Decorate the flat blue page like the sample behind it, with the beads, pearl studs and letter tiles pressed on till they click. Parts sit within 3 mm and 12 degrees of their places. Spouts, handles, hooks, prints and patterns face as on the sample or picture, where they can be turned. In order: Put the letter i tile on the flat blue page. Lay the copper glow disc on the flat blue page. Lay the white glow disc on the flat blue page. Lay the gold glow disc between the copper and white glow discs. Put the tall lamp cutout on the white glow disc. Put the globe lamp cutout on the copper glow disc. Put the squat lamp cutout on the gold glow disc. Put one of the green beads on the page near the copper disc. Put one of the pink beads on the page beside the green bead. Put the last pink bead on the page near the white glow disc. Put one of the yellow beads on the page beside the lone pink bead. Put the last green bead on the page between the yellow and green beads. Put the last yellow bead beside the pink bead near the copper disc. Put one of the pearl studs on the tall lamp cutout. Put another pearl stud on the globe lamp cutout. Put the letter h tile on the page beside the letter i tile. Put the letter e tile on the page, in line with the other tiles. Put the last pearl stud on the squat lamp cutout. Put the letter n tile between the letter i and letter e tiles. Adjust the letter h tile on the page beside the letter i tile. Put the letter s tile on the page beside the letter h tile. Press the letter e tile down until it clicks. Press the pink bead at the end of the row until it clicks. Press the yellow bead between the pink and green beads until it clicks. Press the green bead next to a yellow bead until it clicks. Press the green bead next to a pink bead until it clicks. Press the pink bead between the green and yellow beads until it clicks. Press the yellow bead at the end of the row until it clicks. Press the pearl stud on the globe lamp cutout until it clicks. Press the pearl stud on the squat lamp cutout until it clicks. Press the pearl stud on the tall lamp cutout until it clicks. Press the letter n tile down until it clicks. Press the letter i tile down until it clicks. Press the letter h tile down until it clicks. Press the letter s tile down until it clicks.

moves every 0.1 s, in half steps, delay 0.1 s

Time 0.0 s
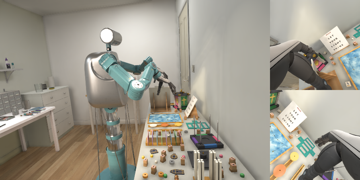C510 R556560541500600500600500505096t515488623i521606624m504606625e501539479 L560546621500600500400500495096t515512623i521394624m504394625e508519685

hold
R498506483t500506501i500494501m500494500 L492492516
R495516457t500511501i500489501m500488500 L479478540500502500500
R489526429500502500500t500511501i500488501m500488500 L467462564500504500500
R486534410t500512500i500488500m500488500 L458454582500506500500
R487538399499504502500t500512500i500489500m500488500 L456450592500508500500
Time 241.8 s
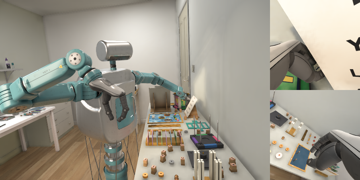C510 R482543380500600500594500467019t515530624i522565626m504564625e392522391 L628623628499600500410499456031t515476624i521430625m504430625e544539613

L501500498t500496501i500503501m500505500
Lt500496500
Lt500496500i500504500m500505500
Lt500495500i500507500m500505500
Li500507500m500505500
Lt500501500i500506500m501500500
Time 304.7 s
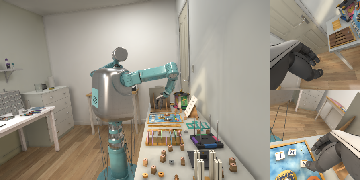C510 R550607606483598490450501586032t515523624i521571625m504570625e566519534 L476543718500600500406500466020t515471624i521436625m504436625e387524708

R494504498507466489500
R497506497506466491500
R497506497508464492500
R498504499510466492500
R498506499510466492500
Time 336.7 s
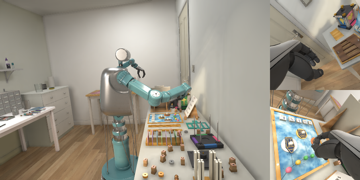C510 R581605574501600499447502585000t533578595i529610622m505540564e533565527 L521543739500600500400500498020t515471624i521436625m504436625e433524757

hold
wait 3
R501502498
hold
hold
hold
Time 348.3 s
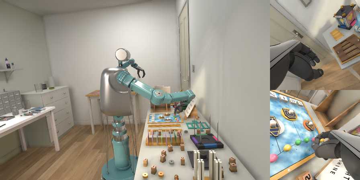C510 R594620582500600500463500593000t533578595i530613620m505540564e540567541 L521543739500600500400500498020t515471624i521436625m504436625e433524757

R499544489i499495502
R498548491i499494503
R498550493
R495548497i499489505
Ri499486506
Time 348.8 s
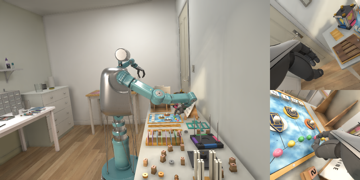C510 R595623580498600506464494593000t533578595i530621616m505540564e541566542 L520543738500600500400500498020t515471624i521436625m504436625e433524757

Ri499484507
Ri499483508
R495534503i499481508
R495498513i499479508
R494464523i499479508
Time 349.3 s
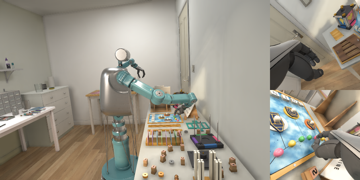C510 R594623580497600507464492593000t533578595i529620616m505540564e541567542 L520543739500600500400500498020t515471624i521436625m504436625e433524757

R503460530484500492500i499482506
R514472535i499494502
R519492540i500506499
R520504536i501510497
R513514522i501509497
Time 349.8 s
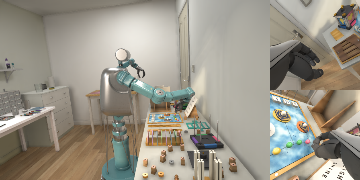C510 R596616588500600499463501593000t533578595i528600624m505540564e543565544 L521543739500600500400500498020t515471624i521436625m504436625e433524757

R504518507
R501520498i500502499
R499522496i500501500
R500526494
R501534490
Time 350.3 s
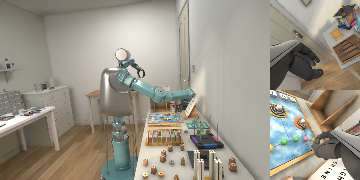C510 R598620591501600499463501593000t533578595i529611621m505540564e544565548 L521543739500600500400500498020t515471624i521436625m504436625e433524757

R499540489
R499546489
R498550491i500494503
R498552493i500493503
R495548497i500489505
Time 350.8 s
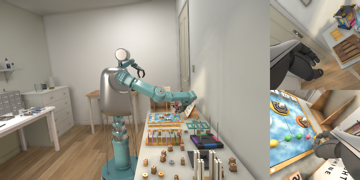C510 R599623588499600505464495593000t533578595i529620617m505540564e545564550 L520543738500600500400500498020t515471624i521436625m504436625e433524757

Ri500487506
Ri501484507
Ri501483508
R495534503i501481508
R495500513i501480508
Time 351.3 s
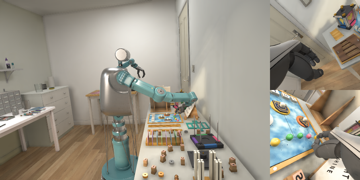C510 R598623588498600508464492593000t533578595i528621616m505540564e545564551 L520543739500600500400500498020t515471624i521436625m504436625e433524757

R489464520i501480508e488510474
R470452513i501481506e477516455
R449456499i500493502
R436478494i500506498
R433494495i499511497
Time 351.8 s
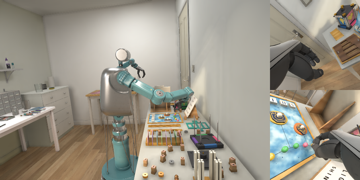C510 R592615591500600499464501593000t533578595i529598625m505540564e540567542 L521543739500600500400500498020t515471624i521436625m504436625e433524757

R435504496
R439508495i500505498
R462512496i500502499
R486518498
R501522498
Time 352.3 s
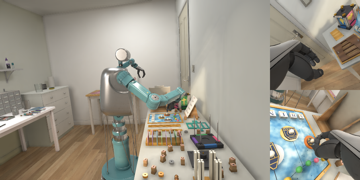C510 R577616589501600498463502593000t533578595i529609621m505540564e530572530 L521543739500600500400500498020t515471624i521436625m504436625e433524757

R503522497
R502524494
R500532492
R501538490
R499544489i499493503
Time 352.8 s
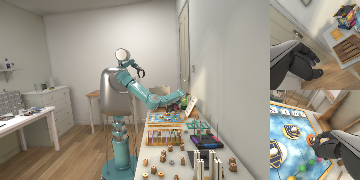C510 R577619588500600501463499593000t533578595i530615619m505540564e530573531 L521543739500600500400500498020t515471624i521436625m504436625e433524757

R498548491i499490505
R496550493i498487506
R495546495i498485507
hold
Ri498481509
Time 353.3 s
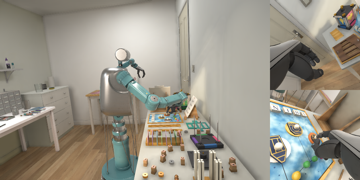C510 R578621587498600507464493593000t533578595i530622615m505540564e529573531 L521543738500600500400500498020t515471624i521436625m504436625e433524757

R494540500i498480509
R493534502i498475510
R493498513i498474510
R489462518i498473509
R476460496i498478507
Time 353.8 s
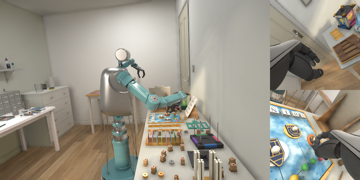C510 R577619589498600505463495593000t533578595i529610622m505540564e529573531 L521544739500600500400500498020t515471624i521436625m504436625e433524757

R463472468i500495501
R454488453i501508498
R454496453i501514496
R454504453i501510497
R458508456i500507498e457490458
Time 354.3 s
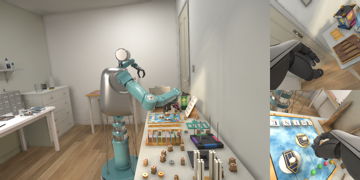C510 R567614579501600498463502593000t533578595i528605623m505540564e523569520 L521543739500600500400500498020t515471624i521436625m504436625e433524757

R474514473
R490518489i500502499
R501522496
R501524496
R502524494
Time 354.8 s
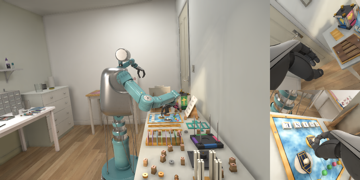C510 R562618574501600499463501593000t533578595i529611621m505540564e516569514 L521543739500600500400500498020t515471624i521436625m504436625e433524757

R500532492i500498501
R500538492i500497502
R498544491i500496502
R496546493
R493548494i499490504
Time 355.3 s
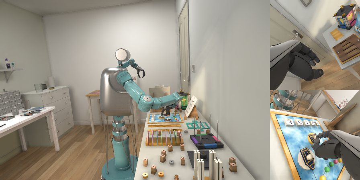C510 R563621572499600504464496593000t533578595i530621616m505540564e516569514 L521543739500600500400500498020t515471624i521436625m504436625e433524757

R492544498i499487506
Ri498484508
Ri498481509
Ri498479509
R491530504i498478510
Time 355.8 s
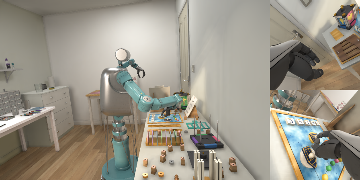C510 R563622572498600507464492593000t533578595i530623615m505540564e515570515 L521543739500600500400500498020t515471624i521436625m504436625e433524757

R490496514i498477510
R494460517i499476509
R508458492i499477507
R525470461i500494502
R531488446i500508498
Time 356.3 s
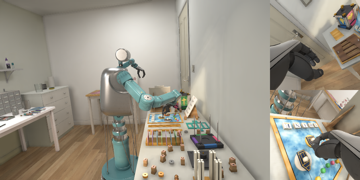C510 R564615572500600500463500593000t533578595i528597625m505540564e516568514 L521543739500600500400500498020t515471624i521436625m504436625e433524757

R533496443
R533504443i500509497
R530508448i501506498
R519514466
R507518487
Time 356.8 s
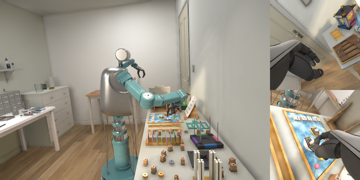C510 R572615557501600499463501593000t533578595i529609622m505540564e518564512 L521543739500600500400500498020t515471624i521436625m504436625e433524757

R501520498
R499522498
R500524494
R500532492
R498538491
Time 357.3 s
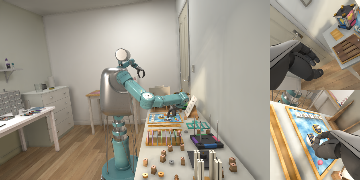C510 R572619555500600500463500593000t533578595i529615620m505540564e518565513 L521543739500600500400500498020t515471624i521436625m504436625e433524757

R498542491
R498546493i499494503
R497548495
R494544498i499488505
Ri499485507
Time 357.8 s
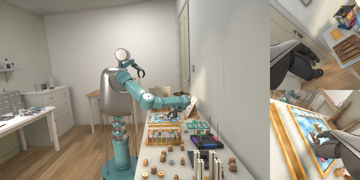C510 R573621553498600506464494593000t533578595i529624615m505540564e519566514 L521543739500600500400500498020t515471624i521436625m504436625e433524757

Ri499482508
Ri499480509
R493530504i499478509
R493496513i499477509
R488462522i499476509
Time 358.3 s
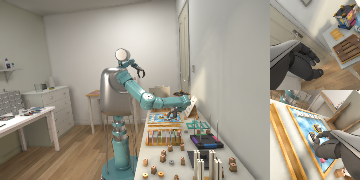C510 R573621554498600507463493593000t533578595i529620617m505540564e519566515 L521543739500600500400500498020t515471624i521436625m504436625e433524757

R466458526i500480506
R441472528i500494502
R427490527i500507498e455484466
R427498527i500511497
R429500527i500510497
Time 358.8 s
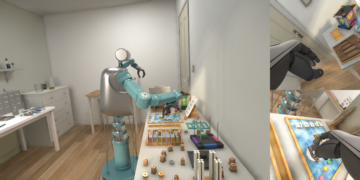C510 R560614561501600498463502593000t533578595i528602623m505540564e512562507 L521543739500600500400500498020t515471624i521436625m504436625e433524757

R428502529
R428514529
R431526526
R457528516
R484524504
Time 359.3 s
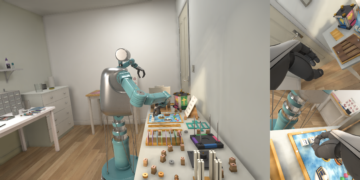C510 R542618568501600498463502593000t533578595i529610621m505540564e503557501 L521543739500600500400500498020t515471624i521436625m504436625e433524757

R500524500
R503526497
R502530494
R500538492
R498546493i499498501
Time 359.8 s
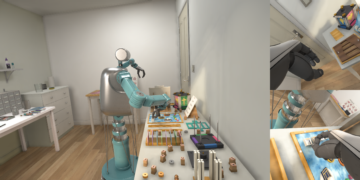C510 R542622568500600501463499593000t533578595i530613620m505540564e502558502 L521543739500600500400500498020t515471624i521436625m504436625e433524757

R495550495i498495503
Ri498492505
R495538497i497486507
Ri498484508
R495530495i497478510
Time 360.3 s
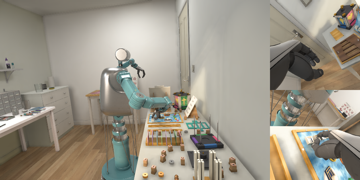C510 R542625568497600506463493593000t533578595i531625614m505540564e502560502 L521543739500600500400500498020t515471624i521436625m504436625e433524757

R495524497i497476511
R496492501i496474511
R498460508i497474511
R505458520i498479507
R508472533i499491502
